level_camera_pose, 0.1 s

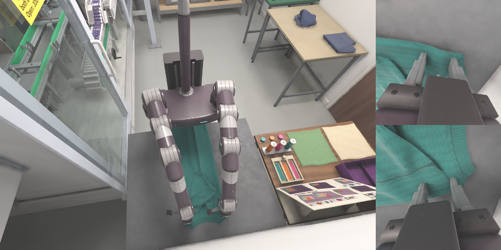R -20 1151 99, 0 100 0, 17 0 -99, 47. L 180 1149 131, 0 100 0, 16 0 -99, 48. Base. Camera 1302, -1 85 52, 100 1 0
R495788275500600500517500401047 L545787283500600500516500401048 B500500500

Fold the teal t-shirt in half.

L545788283500600500516500401048
